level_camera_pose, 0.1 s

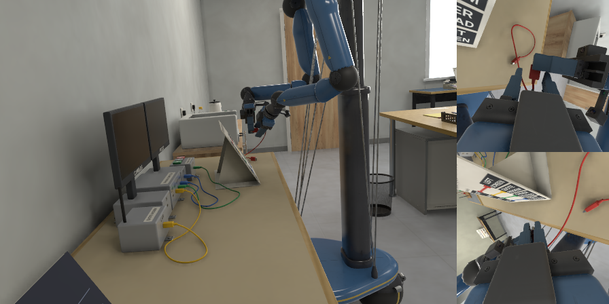R 84 247 1696, -3 70 -71, 2 71 70, 10. L 118 252 1689, -40 64 66, 3 -71 71, 44. Base. Camera 411, -2 20 98, 100 9 0
R521562674497570429502571570010 L529563672460564566503429571044 B500500500

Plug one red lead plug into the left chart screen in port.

R521562674497570429503571570000 L529563672460564566503429571004
